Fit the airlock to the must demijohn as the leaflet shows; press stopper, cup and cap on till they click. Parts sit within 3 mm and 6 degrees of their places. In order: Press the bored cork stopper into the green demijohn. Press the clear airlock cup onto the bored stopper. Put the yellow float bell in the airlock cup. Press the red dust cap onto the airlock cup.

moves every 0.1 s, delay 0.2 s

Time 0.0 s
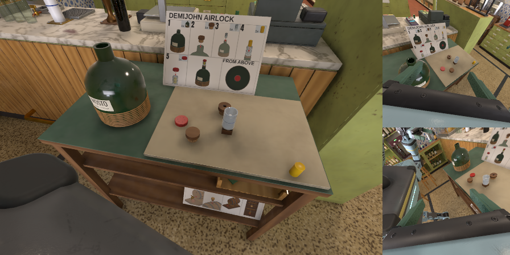C548 R557527269418543537549520585110e621571218 L432509325573548548554501416110e364554285 E527548

hold
E491491
E471473
E453455
E450452
E465466
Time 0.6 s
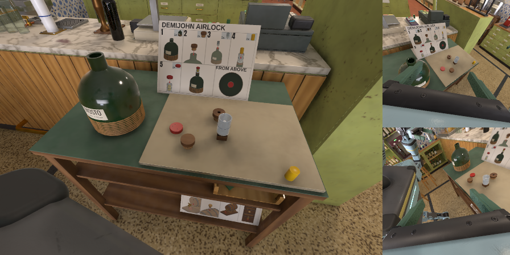C545 R554528271416543532543520588110e622572225 L427510320570548553560501420110e361555276 E524544

hold
hold
hold
hold
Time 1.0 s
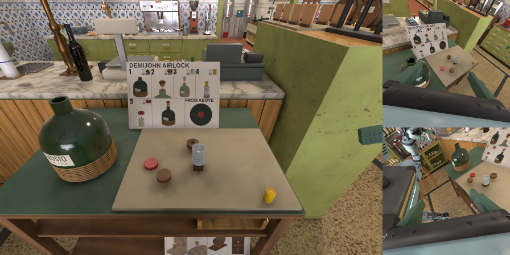C536 R548531278412543519530520593110e621575241 L414513306562548563571502429110e355558253 E515536

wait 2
L507507504500501500500
L516514509500502500461
L526523515499503501500
L533529519499504501500
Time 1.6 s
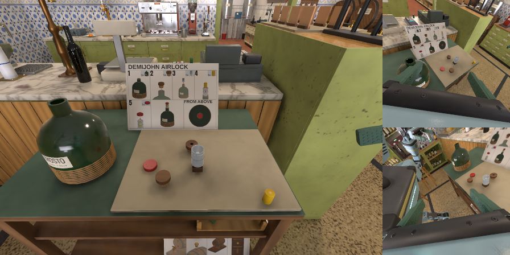C536 R547531278412543519530520593110e621575242 L416515307562548562570502429109e355558253 E515536

L536533522500504501500
L537534523500505501500
L537535525499506501500
L536534526499506501500
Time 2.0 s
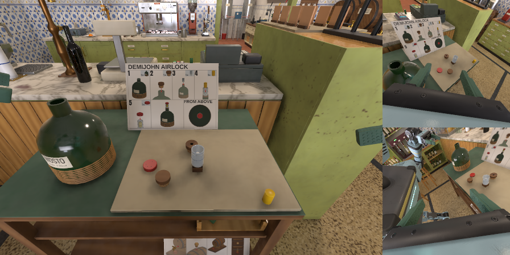C536 R547531278412543519530520593110e621575242 L430527316565549558566502425071e355560253 E515536

L536534527499507501500
L536534528500507501500
L534534529500507501500
L533533530499507501500
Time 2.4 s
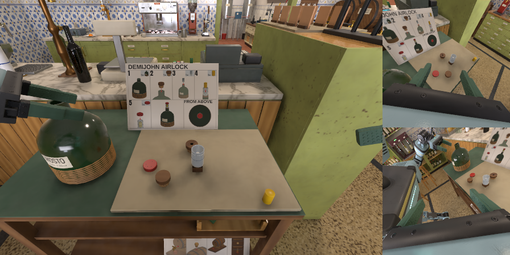C536 R547531278412543519530520593110e621575242 L446542327569552550558501419071e355553255 E515536

L533533531499507501500e517451530
L533533531500507502500e524457536
L533534532500507502500e529469541
L532533532499507501500
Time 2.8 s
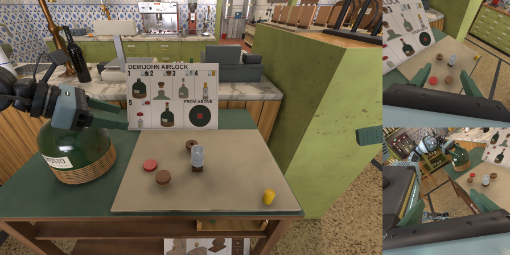C536 R547531278412543519530520593110e621575242 L462559341573554541548501412071e362529269 E515536

L531533532499507501500
L530534532500506501500
L531535532500506501500
L530535532499506501500
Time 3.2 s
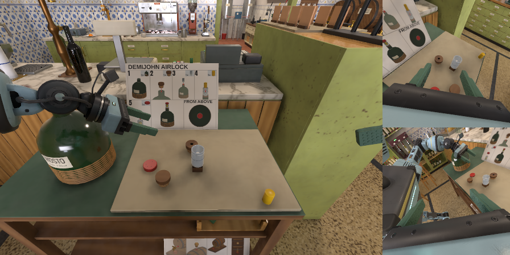C536 R547531278412544519530520593110e621575242 L476573354576556532538501408071e377526287 E515536

L530537531499506501500
L529538529500505501500
L527540525500505501500
L523539521500504501500
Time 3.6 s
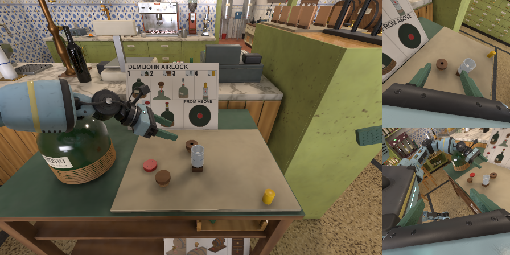C536 R547531278412544519530520593110e621575242 L488587366578558525530500405071e388533299 E515536

L517532514500503501500
L511522508
L505510503
L502503501
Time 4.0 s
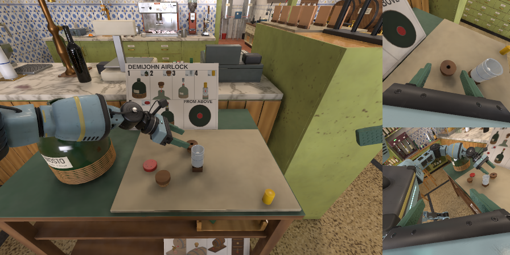C536 R547531278412543519530520593110e621575242 L497602373578559520525500403071e402545308 E515536

hold
hold
L509501499
L517503498
L518506498
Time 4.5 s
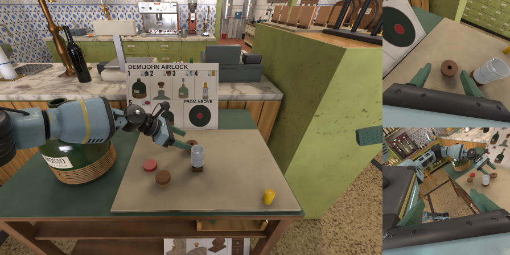C536 R547531278412543519530520593110e621575242 L497604374578559521525500403071e404547308 E515536

L512509500
L506507501
L502502500
hold
